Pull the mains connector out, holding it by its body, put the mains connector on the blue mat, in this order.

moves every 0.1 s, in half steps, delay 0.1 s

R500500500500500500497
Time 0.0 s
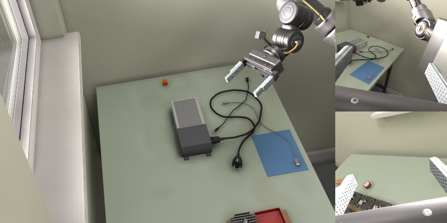C543 R535752540428529437437512577110e572715643 L653756486447507584585503553110e740790441

R501512508502502498500
R499530518504504496490
R496546528505506492500
R495558533507508489500e502500504
R497562532509510487500e543438489
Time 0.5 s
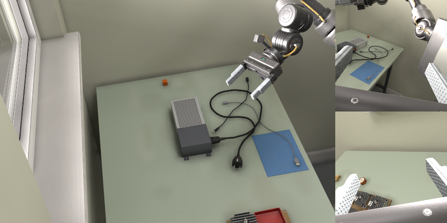C543 R534760545428535441441512580100e571716644 L653756487447507584585503553110e740790441

R497566536511512485493e593368454
R500570544513514481500e611346407
R498574550514518479494e578388391
R496578550514520477500
R492586551516520475495e477504464
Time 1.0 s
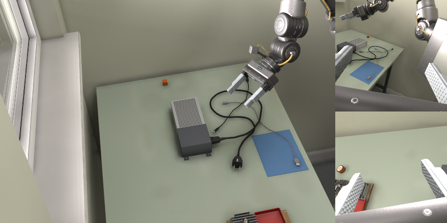C543 R534777555427551454453511588087e589690628 L654756486447507584585503553110e740790441

R492588555516518473500e453532494
R494586555516520473493e442544505
R498584554518520474500e436554507
R500586552518520476493e436560505
R496594552516520477500
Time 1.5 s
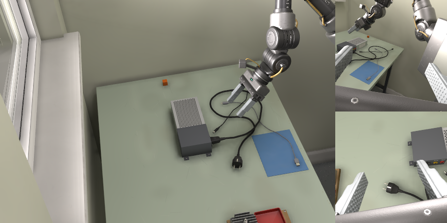C543 R532803571437574478473506596068e574702626 L653756486447507584584503553110e740790441

R490598553514518479493
R486600549513514483500
R481596540507508489500
R474592530504504494500
R470582521
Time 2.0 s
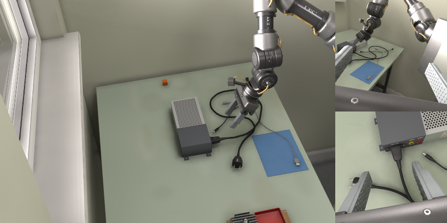C543 R529826581446583491484500599061e563715625 L653756486446507584584503553110e740790441

R471564510
R480540502
R490518499
hold
hold
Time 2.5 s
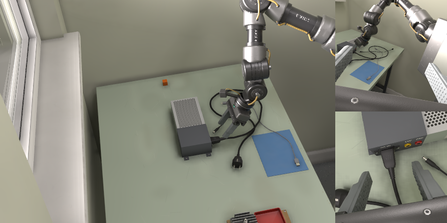C543 R523838583446584492485500599061e556730629 L653756486447507584585503553110e740790441

hold
R492512497500500500497
R481526491500498500494e488526495
R473538490
R471542490 L500500500
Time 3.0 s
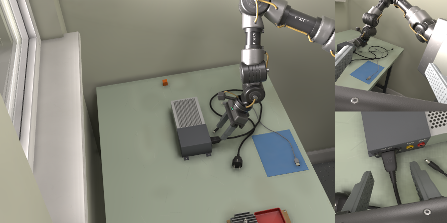C543 R521842582446584491484500599055e554733629 L653756486447507584584503553110e740790441

R475536494
R482526497
R492514499
R498504498500498502497
hold
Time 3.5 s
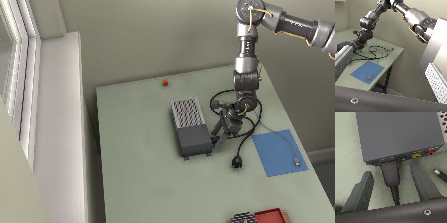C543 R516849581446584491483500599055e551742629 L653756486447507584585503553110e740790441

R502500500500500500500
R500500502500500500460
R500500500500500500460
R500500500500500500462
hold
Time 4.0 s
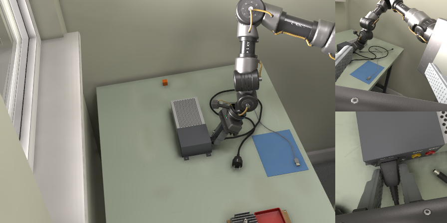C543 R516849581446583491483500599025e551742629 L653756487447507584585503553110e740790441

hold
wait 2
R510498501
R520498502
R530498504
R541498505
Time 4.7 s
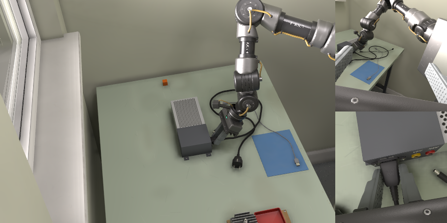C543 R516849581444583491483500599024e552742629 L652756486447507584585503553110e740790441

R547496506
R541494505
R528496504
R522498504
R514496503
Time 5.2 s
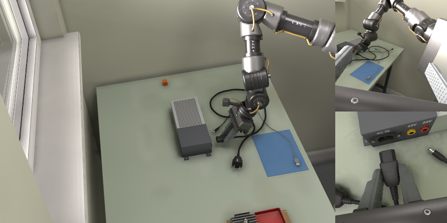C543 R526849583446584491483500599024e552741629 L653756486447507584585503553110e740790441

R508496501
hold
hold
R517496491500490498500
R538492479500478498500
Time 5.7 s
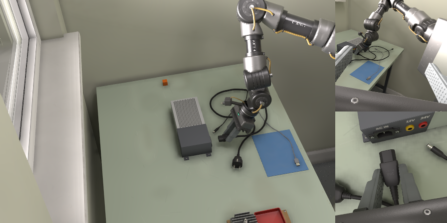C543 R527848583446584491482500598024e552740629 L653756486447507584585503553110e740790441

R548488474500470500500
R550490474500464500500
R546492474500462498500
R544494474500464498500
R542496477500462498500
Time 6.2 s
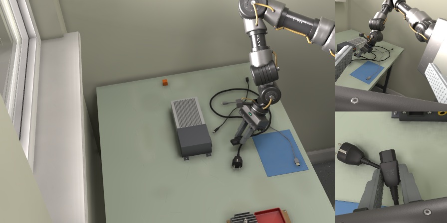C543 R539846576452584476454500589024e554740635 L653756487447507584585503553110e740790441

R542498477502462500500
R540498479500462500500
R542500479500462498500
R542500479500462498500
R542500479502464498500
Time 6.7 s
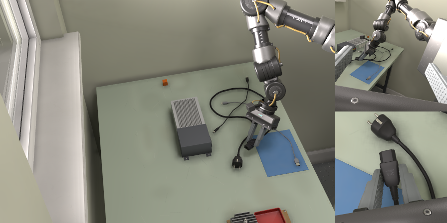C543 R551845570465585460425500566024e557742643 L653756487447507584585503553110e740790441

R546500476502462498500
R550504476502462498500
R554510476500464500500
R554518476500468500500
R541528481500480498500
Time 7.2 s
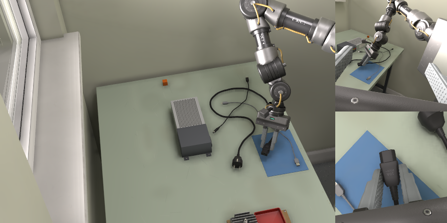C543 R563847564479585453409499540024e557746644 L653756486447507584585503553110e740790441

R525536488500492498500
R512534495
R504524500
R500512500
R500504500
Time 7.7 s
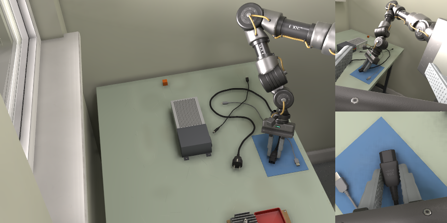C543 R568854562482586452406500535024e555759644 L653756487447507584585503553110e740790441

hold
hold
R500502500500500500515
hold
hold
R500500500
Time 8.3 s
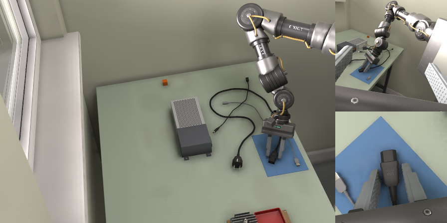C543 R568855562482586451406500535039e555759644 L653756486447507584585503553110e740790441

R500496498
R497480492
R493462483500500500511
R482442477e499468492
R472428474500500500518e501456490
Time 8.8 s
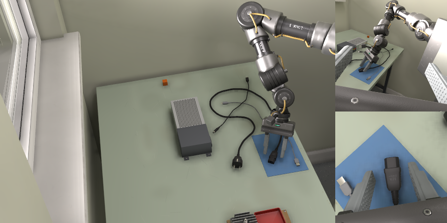C543 R566847559482585451406500535050e555756644 L653756487447507584585503553110e740790441

R466422475e505448492
R462422475500500500512e507442491
R468440482
R477460488
R487478493
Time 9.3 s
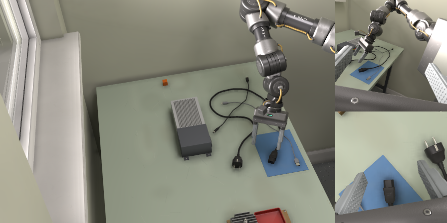C543 R559831554482586452406500535076e556744642 L653756486447507584585503553110e740790441

hold
hold
hold
hold
hold
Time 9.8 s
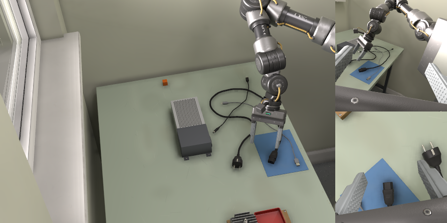C543 R557829553482586451406500535076e557742642 L653756486447507584585503553110e740790441

hold
hold
hold
hold
hold
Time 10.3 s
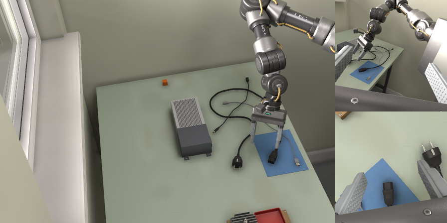C543 R557830553482586451406500535076e557742642 L653756486447507584585503553110e740790441

done
